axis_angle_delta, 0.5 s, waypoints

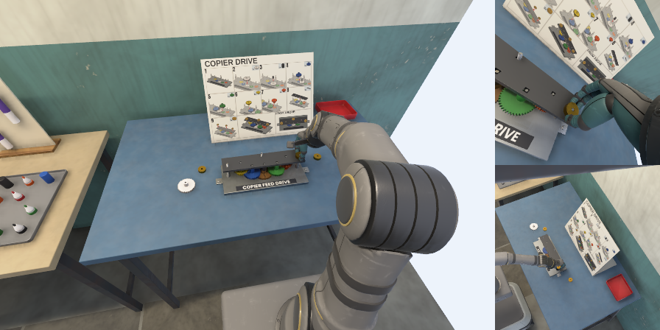R 505 -109 75, -1 0 -100, 99 -16 -1, 19, tips 13 23 104, 20 56 105, 5 54 105. Base. Head -9 47. Camera 18 146 574, 68 -11 -73, -16 -99 0

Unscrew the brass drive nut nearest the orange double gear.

position: -0.1 -0.1 0.1; rotation: 0.00 -0.01 1.00 65.9; gripper: 0.4; thumb: 0.1 1.7 -0.5; index: -0.1 -0.9 -0.3; middle: 0.0 -0.8 -0.3
base: 0.0 0.0 0.0
